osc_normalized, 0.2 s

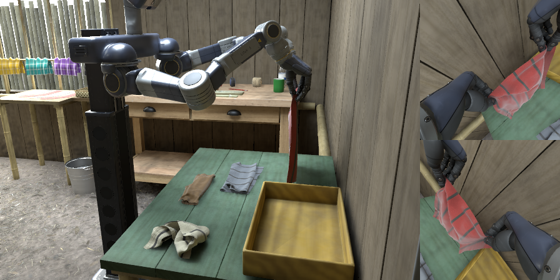R 645 -60 341, -3 -2 -100, 93 37 -3, 0, tips 16 44 124, 21 54 126, 5 48 126, -13 47 122, -28 49 109. L 646 135 330, -5 -14 -99, -97 24 2, 0, tips 15 -40 125, 21 -53 126, 3 -50 125, -12 -47 122, -28 -49 109. Base. Camera 684 -1299 580, -26 92 -30, 96 26 -2

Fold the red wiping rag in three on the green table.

[0.009, -0.008, -0.013, 0.057, -0.014, -0.142, 1.00, 0.000, 0.000, 0.000, 0.000, 0.000, 0.000, 0.000, 0.000, 0.000, 0.000, 0.000, 0.000, 0.000, 0.000, 0.000, 0.010, 0.010, 0.031, 0.083, -0.040, 0.029, 1.00, 0.000, 0.000, 0.000, 0.000, 0.000, 0.000, 0.000, 0.000, 0.000, 0.000, 0.000, 0.000, 0.000, 0.000, 0.000, 0.000, 0.000, 0.000]
